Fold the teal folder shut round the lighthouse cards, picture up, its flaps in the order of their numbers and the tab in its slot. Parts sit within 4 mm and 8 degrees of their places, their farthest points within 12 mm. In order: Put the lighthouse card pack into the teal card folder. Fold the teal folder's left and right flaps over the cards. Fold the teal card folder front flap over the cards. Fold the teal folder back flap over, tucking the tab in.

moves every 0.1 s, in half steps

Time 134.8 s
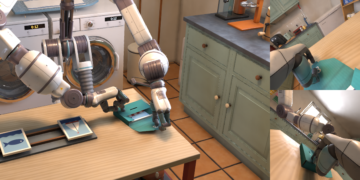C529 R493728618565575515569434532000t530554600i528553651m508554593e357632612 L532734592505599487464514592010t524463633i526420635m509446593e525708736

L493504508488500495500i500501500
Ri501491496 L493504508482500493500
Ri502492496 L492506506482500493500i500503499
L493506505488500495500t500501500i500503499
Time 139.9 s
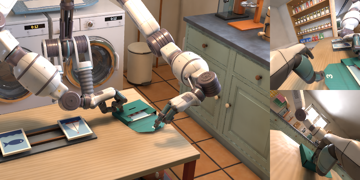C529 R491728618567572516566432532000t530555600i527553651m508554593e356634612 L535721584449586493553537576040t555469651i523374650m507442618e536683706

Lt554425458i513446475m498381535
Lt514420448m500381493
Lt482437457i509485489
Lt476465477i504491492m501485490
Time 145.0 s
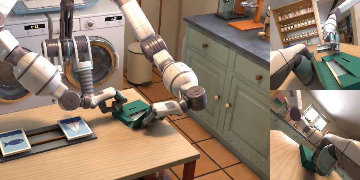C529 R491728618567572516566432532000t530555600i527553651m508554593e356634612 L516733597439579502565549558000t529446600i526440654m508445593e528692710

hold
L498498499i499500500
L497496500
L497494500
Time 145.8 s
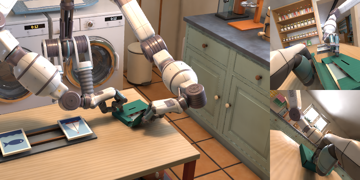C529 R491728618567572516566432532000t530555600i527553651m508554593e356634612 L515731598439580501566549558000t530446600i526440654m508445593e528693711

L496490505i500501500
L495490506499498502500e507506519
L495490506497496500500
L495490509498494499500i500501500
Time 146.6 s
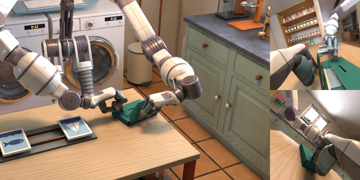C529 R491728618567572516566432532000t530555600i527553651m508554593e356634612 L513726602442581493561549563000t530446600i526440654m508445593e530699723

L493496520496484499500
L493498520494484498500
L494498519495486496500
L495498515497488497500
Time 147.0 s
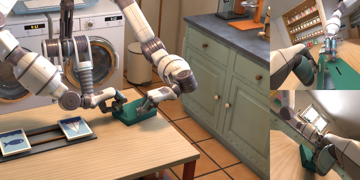C529 R491728618567572516566432532000t530555600i527553651m508554593e356634612 L512725605446582484555549567000t530446600i526440654m508445593e529705734

L498500509498492499500
L499502504499496502500
hold
L500504500
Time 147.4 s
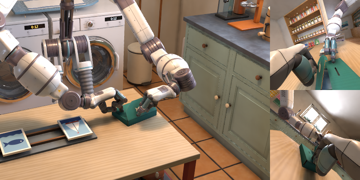C529 R491728618567572516566432532000t530555600i527553651m508554593e356634612 L511725606446582482553550569000t530446600i526440654m508445593e529706738

hold
hold
hold
L500494506500494497500
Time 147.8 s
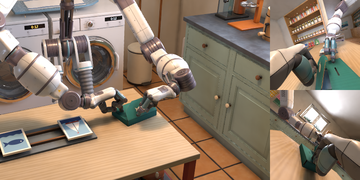C529 R491728618567572516566432532000t530555600i527553651m508554593e356634612 L511725607446582482553550569000t530446600i526440654m508445593e529707738

R498512499 L500486516498488496500
L499484523495486496500
L499484526494484498500
L496486529495482496500
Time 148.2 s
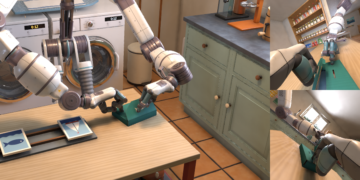C529 R491728618567572516566432532000t530555600i527553650m508554593e356634612 L512722611451583474546550573000t530446600i526440654m508445593e529709747

L495488533495482496500
L491492535495482496500
L491496535495482496500
L490502533495484496500
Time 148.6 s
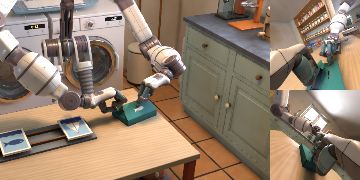C529 R491728618567572516566432532000t530555600i527553651m508554593e356634612 L510720618458584465538551577000t530446600i526440654m508445593e527713761

L488506532497488497500
L489510525498492499500i500502499
L490512518498496499500
L492514509
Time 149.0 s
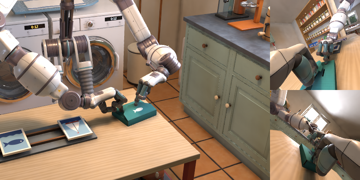C529 R491728618567572516566432532000t530555600i527553650m508554593e356634612 L508721623461584462535552578000t529446600i526441653m508445593e524715770

L496512505i500500499
L498508499
L500506497i500499500
L501504496
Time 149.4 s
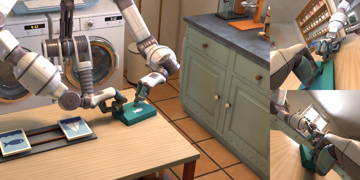C529 R491728618567572516566432532000t530555600i527553651m508554593e356634612 L508723623461584462535552578000t529447600i526441653m508445593e524715770

Li499498500
L503502497
Li499497500
L501502498500498500500
Li499497501
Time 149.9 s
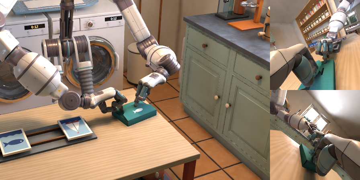C529 R491728618567572516566432532000t530555600i527553650m508554593e356634612 L508723623461584462534552578000t529447600i526441653m508445593e524715770

Li499496501
R500512500
L500506497i499498500
L500510497i499497500
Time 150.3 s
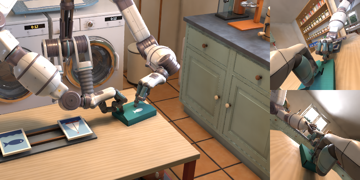C529 R491728618567572516566432532000t530555600i527553650m508554593e356634612 L508723623461584461534552578000t530446600i526440654m508445593e524715770

L500512497
L501510498i499496501
L501508498i499495501
R498510499 L501508498
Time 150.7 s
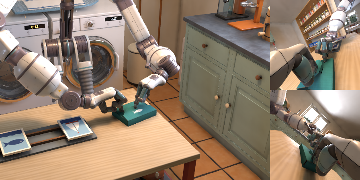C529 R491728618567572516566432532000t530555600i527553650m508554593e356634612 L508725623461584461534552578000t530446600i526439654m508445593e523715771

hold
R498508499 L500506500i499495501
R498506499
L501506498i499495501
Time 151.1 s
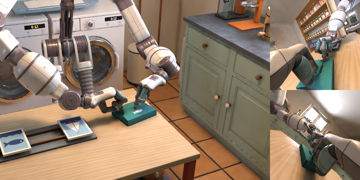C529 R491728618567573516566432532000t530555600i527552650m508554593e355633612 L508725623461584461534552578000t530446600i526439654m508445593e523716771

R501506496 L500504497i499495501
hold
R502508494 L500504500
R502508494 L500508500i499495501
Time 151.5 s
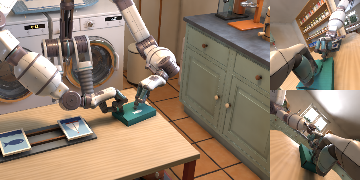C529 R491727618567573516566432532000t530555600i528550649m508554593e356633612 L508726623461584461534552578000t530446600i525438654m508445593e523716771

L501510498
L500510497i499495501
R500508497500500500500
L500504500
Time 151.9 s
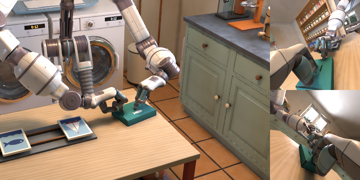C529 R492727617567572516566432532000t530555600i528550649m508554593e356633612 L508726623461584461534552578000t530446600i525438654m508445593e522716771

L500496500
L501488498
L500476497
L501472498i500499500
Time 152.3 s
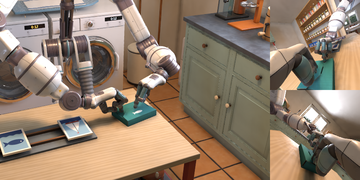C529 R492727617567572517566432532000t530555600i528550649m508554593e356633612 L508723623461584461534552578000t530446600i525438654m508445593e523715771

L500480500i500501500
L501492498i500501500
Li500501500
hold
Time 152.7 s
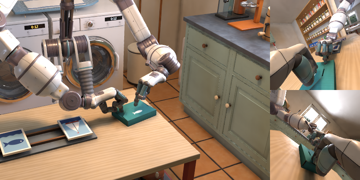C529 R492727617567572517566432532000t530555600i528550649m508554593e356633612 L508721623461584462534552578000t530446600i526440654m508445593e524715770

hold
R498502496
R495494493e497486497
R492484493e494480498
R491478495e491478498
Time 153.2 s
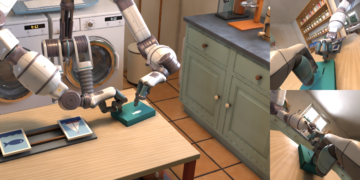C529 R491726616567573516566432532000t529554600i528547648m508554593e356631612 L508721622461584462534552578000t530446600i526440654m508445593e524715770

R491476495i498507504
R494480495i498511506
R495484496i498510505
R497490497
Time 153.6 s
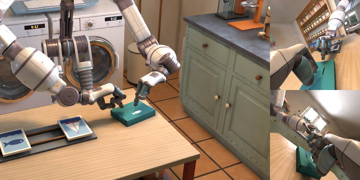C529 R489721615567573516566432532000t529554600i526559653m508554593e354628611 L508721623461584462534552578000t530446600i526440654m508445593e524715770

Ri500501500
Ri500500501
R500500500
hold
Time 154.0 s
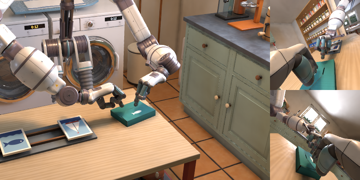C529 R489721615567573516566432532000t530555600i526560654m508554593e353627611 L508721623461584462534552578000t530446600i526440654m508445593e524715770

hold
hold
hold
R499502502
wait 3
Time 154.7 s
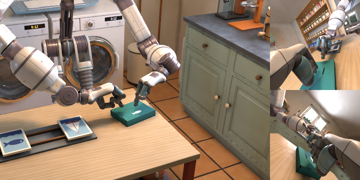C529 R489721615567573516566432532000t530554600i526560654m508554593e353627611 L508721623461584462534552578000t530446600i526440654m508445593e524715770

R498488499 L502490501
R495476496 L503478503
R492468493 L508468507
R490470494 L511468509
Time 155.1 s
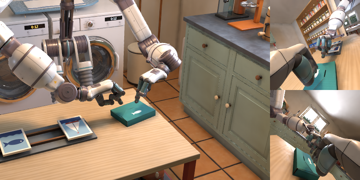C529 R488716614567573516566432532000t530554600i526560654m508554593e351624611 L509717623461584462535552578000t530446600i526440654m508445593e526714770

R487468491 L514468512
R482464484 L518466513
R474466478 L526464519
R470464474e465480504 L533462526
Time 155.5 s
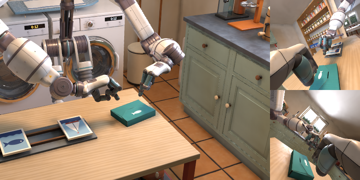C529 R484709611567573516566432532000t530554600i526560654m508554593e347619611 L514709627461584461535552578000t530446600i526440654m508445593e530711772

R462462470 L539462531
R455462466 L545462534
R450454460500500500500e452476509 L550456537e524480524
R449462461e453482512 L551460539
